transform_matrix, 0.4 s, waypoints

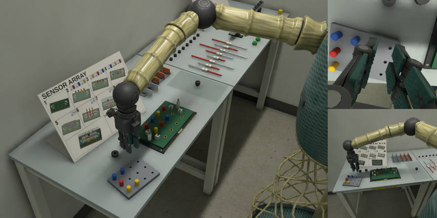R 800 152 120, -1 0 -100, -58 -81 0, 24. Camera 549 1049 1058, 11 -76 -64, -99 -15 1
matrix: 0.815 -0.580 -0.007 0.800 -0.580 -0.815 0.000 0.152 -0.005 0.004 -1.000 0.120; gripper: 0.024

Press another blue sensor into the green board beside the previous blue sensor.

matrix: 0.820 -0.573 0.000 0.821 -0.573 -0.820 0.009 0.204 -0.005 -0.008 -1.000 0.091
